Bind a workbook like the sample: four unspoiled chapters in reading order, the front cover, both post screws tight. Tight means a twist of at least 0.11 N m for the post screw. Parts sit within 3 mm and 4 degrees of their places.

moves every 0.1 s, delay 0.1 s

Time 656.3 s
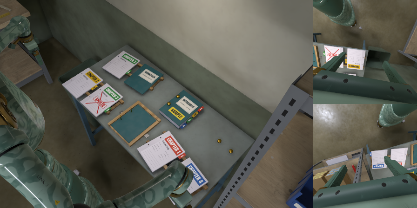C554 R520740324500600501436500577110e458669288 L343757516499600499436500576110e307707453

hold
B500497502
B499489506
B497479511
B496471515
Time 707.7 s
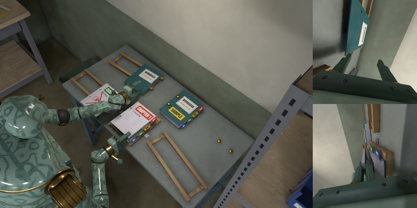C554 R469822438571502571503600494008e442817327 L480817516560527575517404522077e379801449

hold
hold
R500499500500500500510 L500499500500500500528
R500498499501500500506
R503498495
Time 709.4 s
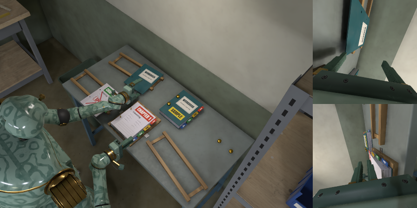C554 R473813425571511570496599488014e446815315 L480817516560528575517404522105e379801449

hold
hold
R500500500
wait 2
R506499490499500500530 L504510503
R514498479498500502500 L508519506
R524497469495501506500 L509518507
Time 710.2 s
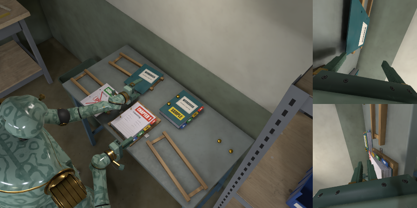C554 R474813424571512570496599488022e447814314 L480818516560527575517404522105e380800449

R531495466491501510500e523484472 L507510507500501500500
R532495472485502516500e526486486 L507504509
R529495481480502522500e524493507 L509502513
R525495487477502525500e519500526 L510502513
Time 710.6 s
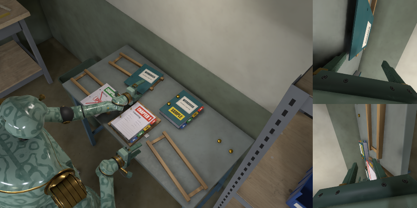C554 R486812411569530566482595475044e455809304 L484823520560527575517404521105e385796451

R523494488476501526500e517504540 L508502510
R521494488476501526500e514504553 L505501506
R518495489477501526500e513502562
R516494491478501525500e515495562
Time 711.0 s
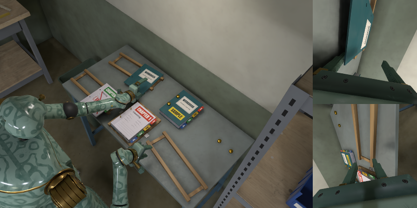C554 R496810405551571548451570448044e463809318 L487824524560527575517404521104e392789452

R515493494480500521500e533479542
R515492496482500519500e559456512
R516492494482501518500e571438494
R516493490482503519500e562433491
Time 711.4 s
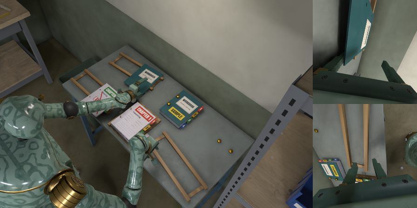C554 R502808403524594524435534432044e477801334 L487824524560528575517404522104e392788452

R513493490485503517500e543444496
R509494493490502512500e525461499
R505496497495501507500
R502498499498500503500
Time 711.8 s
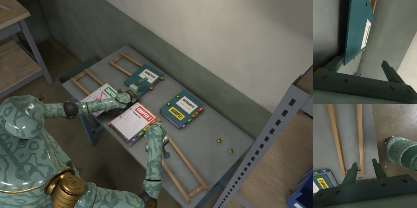C554 R507806399503600502429503430044e496778332 L487824524560528575517404522104e392789452

hold
hold
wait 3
R500500501
hold
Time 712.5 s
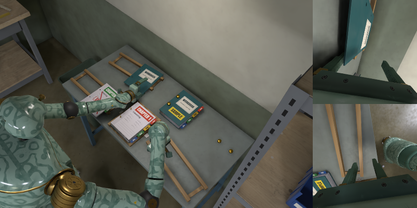C554 R508805399500600500428500430044e497776332 L487824524560528575517404522104e392789452

R500500501
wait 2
L499500501500500500460
L499500501500500500460
L499500501501500500460
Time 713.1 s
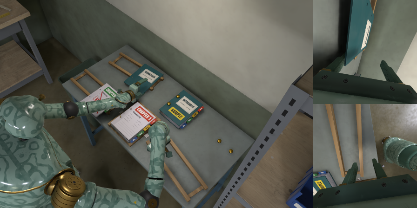C554 R508805399500600500428500430044e497776332 L487824524560528575518404522080e392789452

L500499499501500500460
L500499499500500500460
L500499499500500500469
R500500500 L499499500
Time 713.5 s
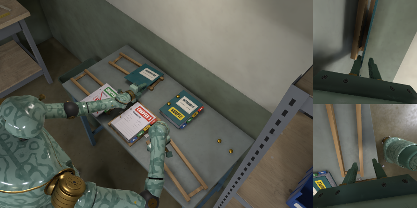C554 R508805399500600500428500430044e497776332 L487824524560528575518404521007e392789452

hold
hold
hold
hold
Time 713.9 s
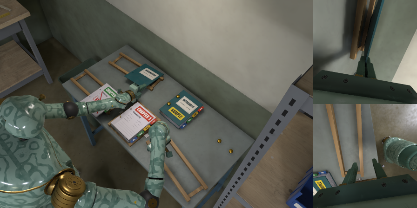C554 R508805399500600500428500430044e497776332 L487824524560526575517404520004e392789453

Le500496506
hold
L500501500e499494509
Le499493509
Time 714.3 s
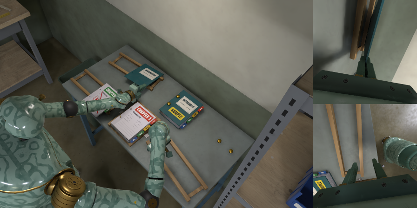C554 R508805399500600500428500430044e497776332 L487824524560526575517404520004e391788454

L499495499500501498500
L497485496502502494500
L492476486503503491500
L483471473505504491500
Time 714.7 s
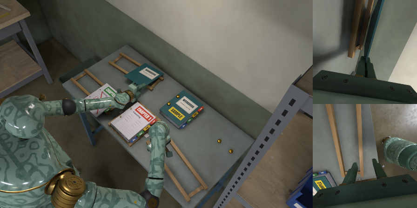C554 R508806399500600500428500430044e497776332 L487820523563522575512403519004e388789457

L476473462505503492500e455530501
L472478456504502493500e458527495
L472484454503501494500
L471487454503501495500
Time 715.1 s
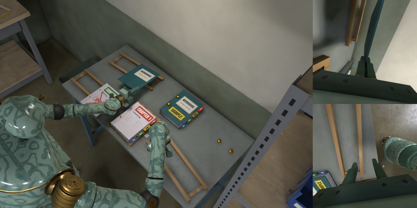C554 R508805399500600500428500430044e497776332 L477811507567513573503401514004e370800457

L471490454503501495500
L470493453503502495500
L470497453503502495500e469516480
L471500453503501495500e471514479
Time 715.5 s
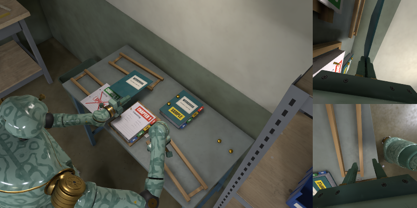C554 R508805399500600500428500430044e497776332 L465808488569506572498401511004e356809449

L476503452503501495500e476512476
L482504450502501495500e483511473
L495506449
L509508449
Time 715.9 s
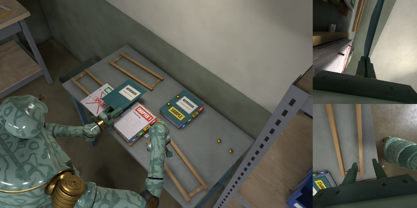C554 R508805399500600500428500430044e497776332 L456810467571501571492401509004e346815440

L519508450501500499500
L521506451
L519505458
L516504466
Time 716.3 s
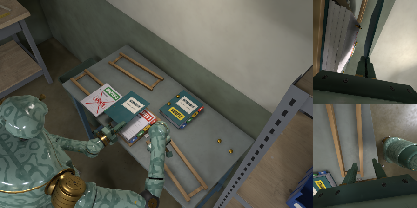C554 R508805399500600500428500430044e497776332 L463813447570499571491401508004e353817425

L514505476e517497491
L513506482e515497494
L509505489e509498493
hold
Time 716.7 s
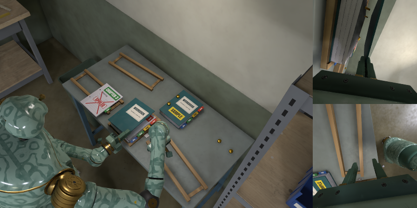C554 R508805399500600500428500430044e497776332 L469816437571499571491401508004e361816419

hold
hold
hold
L501500500501501500500
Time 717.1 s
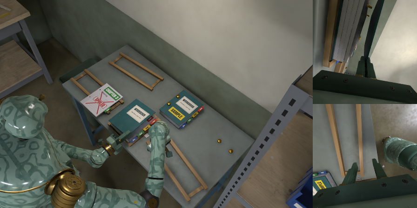C554 R508805399500600500428500430044e497776332 L470816437571500571491401508004e362816418

L502502499501502500500
L502504499501502501500
L501505500
L500505500
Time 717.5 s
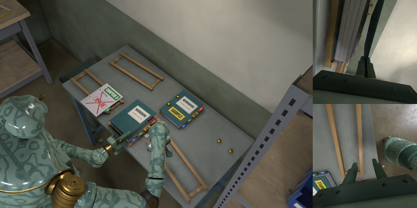C554 R508805399500600500428500430044e497776332 L470817436572500569492401508004e362816418

L499504500
L499504499
L500505500
L500505500
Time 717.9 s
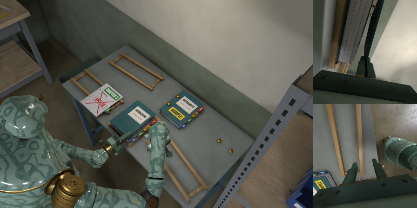C554 R508805399500600500428500430044e497776332 L470820436572500569492401508004e361816419

L500505500
hold
L499501500
hold
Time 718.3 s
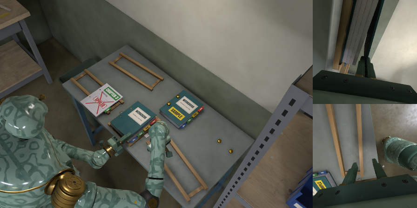C554 R508805399500600500428500430044e497776332 L470822436572500569492401508004e362816418

L499499499
hold
hold
L500499500
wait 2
L500499500501500499510
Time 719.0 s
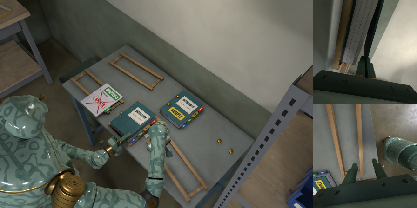C554 R508805399500600500428500430044e497776332 L470822436572500569492401508004e362816418

L500499499501501499509
L503499495500503499500
L507499491500505500500
L511499486500508500500
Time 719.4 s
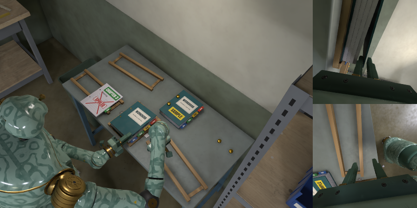C554 R508805399500600500428500430044e497776332 L471821435574499567491401508013e362816419

L512499483500510500500
L508496483499508501500
L502490486498505503500
L491483492497500505500
